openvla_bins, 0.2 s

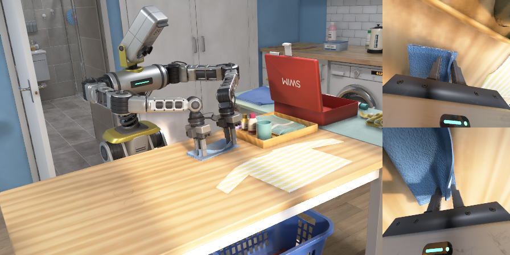R 44 106 1657, 16 97 20, 62 7 -79, 24. L 177 62 1754, 16 96 21, 61 7 -79, 24. Base. Camera 650, -7 -95 -32

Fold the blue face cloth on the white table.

133 129 122 128 128 128 55 133 129 122 128 128 128 56 128 128 128
